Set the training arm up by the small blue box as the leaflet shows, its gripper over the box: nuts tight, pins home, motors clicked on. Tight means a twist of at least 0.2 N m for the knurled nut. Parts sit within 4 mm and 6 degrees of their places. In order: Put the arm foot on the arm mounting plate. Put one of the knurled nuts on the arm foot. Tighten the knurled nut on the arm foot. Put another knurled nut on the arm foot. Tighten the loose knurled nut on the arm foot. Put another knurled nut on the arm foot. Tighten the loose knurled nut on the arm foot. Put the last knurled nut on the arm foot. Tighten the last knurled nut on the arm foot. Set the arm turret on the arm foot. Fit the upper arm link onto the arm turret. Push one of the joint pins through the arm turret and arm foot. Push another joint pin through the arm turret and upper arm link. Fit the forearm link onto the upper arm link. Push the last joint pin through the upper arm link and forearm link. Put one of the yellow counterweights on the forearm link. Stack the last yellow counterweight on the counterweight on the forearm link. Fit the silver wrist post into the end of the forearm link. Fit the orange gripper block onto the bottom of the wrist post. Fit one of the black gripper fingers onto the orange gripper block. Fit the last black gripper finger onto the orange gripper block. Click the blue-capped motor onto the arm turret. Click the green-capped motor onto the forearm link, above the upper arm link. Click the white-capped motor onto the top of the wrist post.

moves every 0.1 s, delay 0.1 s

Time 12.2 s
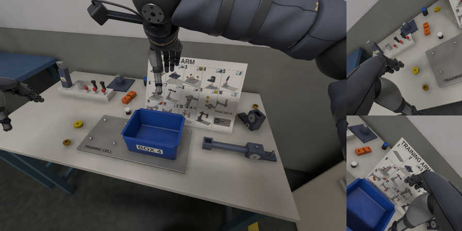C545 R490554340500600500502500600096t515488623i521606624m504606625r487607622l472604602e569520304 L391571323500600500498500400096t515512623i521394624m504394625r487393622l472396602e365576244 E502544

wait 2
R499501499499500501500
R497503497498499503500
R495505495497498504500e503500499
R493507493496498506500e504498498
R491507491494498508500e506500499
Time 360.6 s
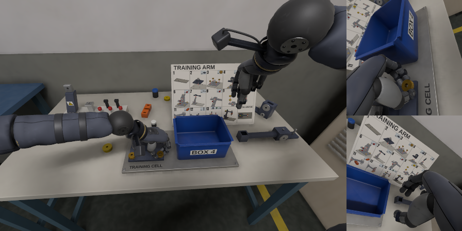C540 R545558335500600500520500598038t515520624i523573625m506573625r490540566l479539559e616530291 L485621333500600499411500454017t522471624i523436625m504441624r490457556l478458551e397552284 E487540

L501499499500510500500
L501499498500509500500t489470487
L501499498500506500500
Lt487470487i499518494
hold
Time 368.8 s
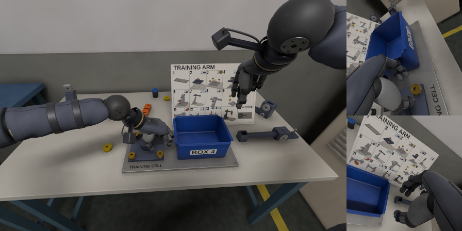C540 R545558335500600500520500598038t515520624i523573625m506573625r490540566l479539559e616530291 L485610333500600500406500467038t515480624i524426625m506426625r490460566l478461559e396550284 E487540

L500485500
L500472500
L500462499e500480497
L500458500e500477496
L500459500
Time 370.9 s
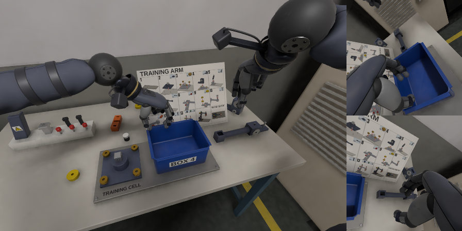C540 R545558335500600500520500598038t515520624i523573625m506573625r490540566l479539559e618530289 L486583333501600500406500467038t515480624i524426625m506426625r490460566l479461560e398537287 E487540

R501500499 B531498435
R501500499 B527498444
L500499499 B521499456
R499499499 B514499470
R498499498 L498498498500500500500 B507500485
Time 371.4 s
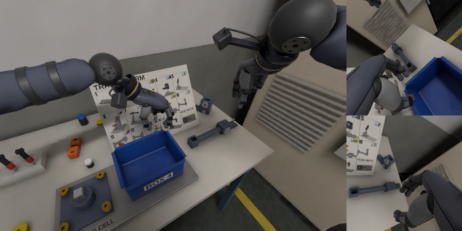C540 R545558335500600500520500598038t515520624i523573625m506573625r490540566l479539559e616530290 L486583333500600500406500467038t515480624i524426625m506426625r490460566l479461560e397537281 E487540

R498499498
hold
hold
hold
hold
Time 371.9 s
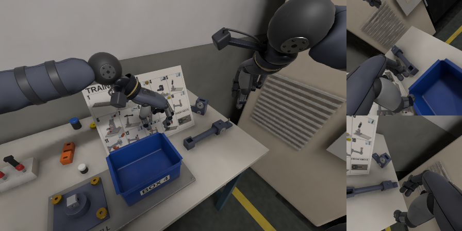C540 R545558335500600500520500598038t515520624i523573625m506573625r490540566l479539559e616530291 L485583333500600500406500467038t515480624i524426625m506426625r490460566l479461560e397537282 E487540

E510503
E536509
E568517
E594524
E603526
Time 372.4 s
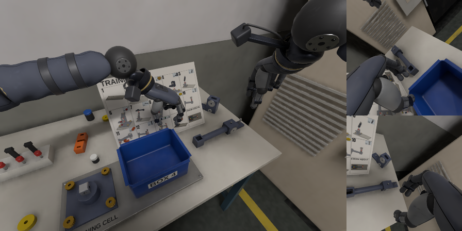C543 R564557326500600500537500593038t515520624i523573625m506573625r490540566l479539559e626529270 L505582334500600500401500484038t515480624i524426625m506426625r490460566l479461560e408536300 E497543

E591523
E562516
hold
hold
hold
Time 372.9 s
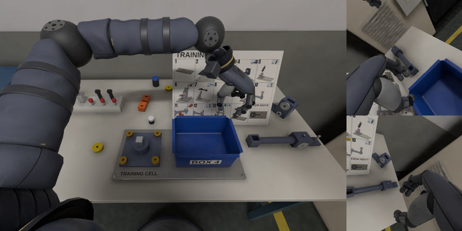C549 R596555296500600500569500573038t515520624i523573625m506573625r490540566l479539559e633526220 L545579326500600499403500522038t515480624i524426625m506426625r490460566l479461560e443534330 E519548

hold
hold
hold
R505499510500492500500t500497500i500503500m500503500
R511499521500484500500t500489500i500511500m500511500
R518504534500478500500t500482500i500518500m500518500
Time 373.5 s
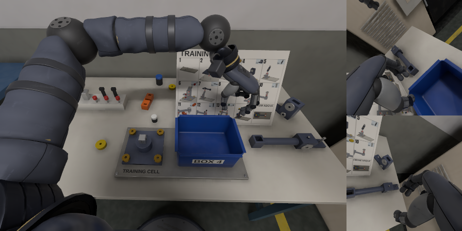C549 R600554301500600500557500582050t515514625i524580625m506580625r490540566l479539559e634528219 L545579325500600500403500523038t515480624i524426625m506426625r490460566l479461560e443534330 E519548

R523511545500475500500
R526517552500474500500i500508500e502510513
R527522554501474500500e500508518
R527525553501474500500e499509524
R527528552501475500500e497511530
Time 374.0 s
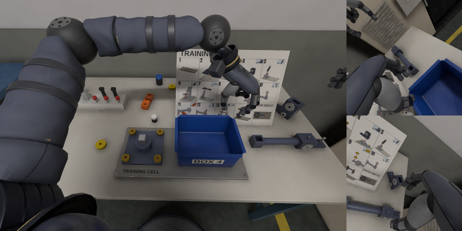C549 R612564327500600499516501599074t515502624i524592625m506591625r490540566l479539560e634533229 L545579325500600500403500523038t515480624i524426625m506426625r490460566l479461560e443534330 E519548

R526531551502476500500e495514535
R525534549502477500500e492517540
R522535545501478500500e488518543
R520536541501479500500e483519546
R517535535501481500500
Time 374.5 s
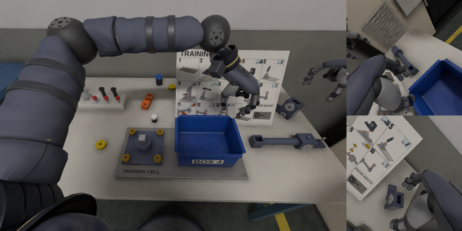C549 R625582352500600499473501596075t515502624i524592625m506591625r490540566l479539560e627541252 L545579325500600500403500523038t515480624i524426625m506426625r490460566l479461560e443534330 E519548

R514534529501483499500
R511532522501486499500
R507526515501489500500
R503517508500493500500
R501508503500497499500
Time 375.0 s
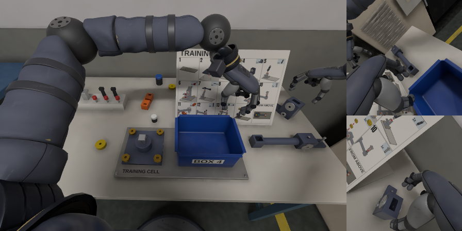C549 R630597363499600500451500587075t515502624i524592625m506591625r490540566l479539560e614551271 L545579325500600500403500523038t515480624i524426625m506426625r490460566l479461560e443533330 E519548

hold
hold
R500499500500500500500
hold
hold
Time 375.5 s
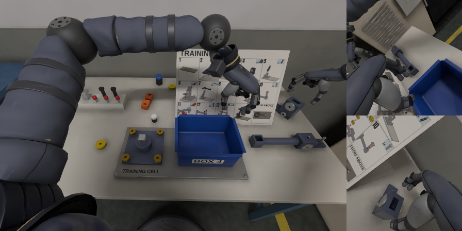C549 R630597363500600500450500587075t515502624i524592625m506591625r490540566l479539560e614551272 L545579325500600499403500523038t515480624i524426625m506426625r490460566l479461560e443533330 E519548

hold
hold
R499500500
hold
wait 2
R500508500
